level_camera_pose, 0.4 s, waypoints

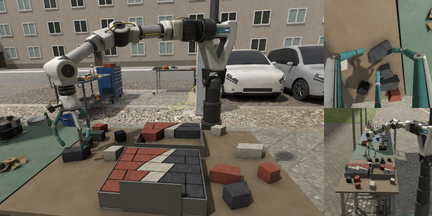R -358 332 659, 2 100 1, -64 0 77, 96, tips 0 -54 200, 47 28 199, -47 27 199. Base. Camera 404, -1 28 96, 100 2 0
R410583415502600501436500577096t500500500i500500500m500500500 B500500500

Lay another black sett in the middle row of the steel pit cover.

R405584412500600500435500576096
